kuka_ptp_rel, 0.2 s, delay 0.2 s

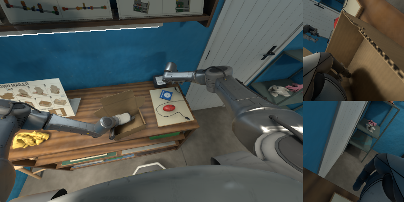R joints 66 37 -89 61 55 -82 142, 774 -362 907, 15 1 -99, -2 -100 -1, 15, tips 16 29 122, 18 73 124, 7 47 80, -11 44 71. L joints 61 49 -118 106 -32 -35 75, 521 113 837, 48 9 -87, -26 97 -4, 73, tips 9 10 133, 16 -112 134, 6 -47 80, -11 -43 71. Torso joints 850. Base. Head -10 52. Camera 132 -13 1541, 60 -10 -79, -17 -99 0

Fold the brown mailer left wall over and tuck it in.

R: PTP_REL {A1 0.00, A2 -0.23, A3 -0.04, A4 -0.42, A5 0.05, A6 0.11, A7 -0.16}
R: GRIP(16.4)
L: PTP_REL {A1 -2.06, A2 0.24, A3 5.83, A4 -5.56, A5 -5.28, A6 10.55, A7 0.37}
L: GRIP(72.8)
